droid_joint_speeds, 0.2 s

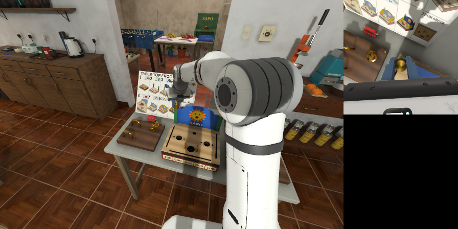R joints -23 20 93 1 46 -1, 618 238 177, 33 15 -93, 39 -92 -1, 23. Torso joints 366. Base. Camera 6 163 604, 77 12 -63, 16 -99 0

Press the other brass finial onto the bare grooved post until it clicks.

[0.00, 0.04, 0.03, 0.00, -0.07, 0.00, 1.00, -0.002, 0.000, 0.000, 0.00]
